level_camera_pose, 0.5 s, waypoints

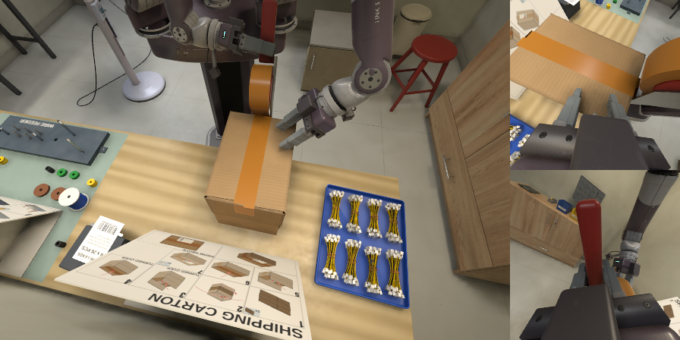R 34 366 542, 96 12 -27, -12 -68 -72, 29. L 69 468 357, -67 74 -6, -9 1 100, 50. Base. Camera 680, -1 88 48, 100 1 0
R508592386596512473488432428029 L517617339433574494491501600050 B500500500

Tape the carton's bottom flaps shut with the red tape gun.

R509588385596513474488435425000 L517618339434575494492501600050
